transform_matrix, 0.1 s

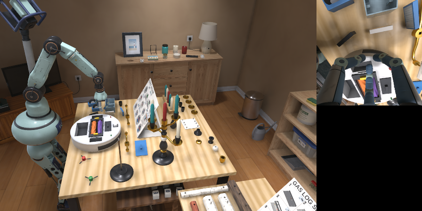R 433 -20 118, -1 -1 -100, 74 -67 -1, 21, tips 0 -19 146, 17 9 147, -16 10 147. Base. Camera 557 -1543 1080, 17 83 -53, 98 -19 2
matrix: 0.674 0.739 -0.012 0.433 0.739 -0.674 -0.006 -0.020 -0.012 -0.005 -1.000 0.118; gripper: 0.021; thumb: 0.000 -0.019 0.146; index: 0.017 0.009 0.147; middle: -0.016 0.010 0.147
base: 0.000 0.000 0.000

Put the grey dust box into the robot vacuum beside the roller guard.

matrix: 0.447 0.895 -0.009 0.439 0.895 -0.447 0.004 -0.003 -0.001 -0.009 -1.000 0.117; gripper: 0.022; thumb: 0.000 -0.018 0.147; middle: -0.015 0.009 0.146
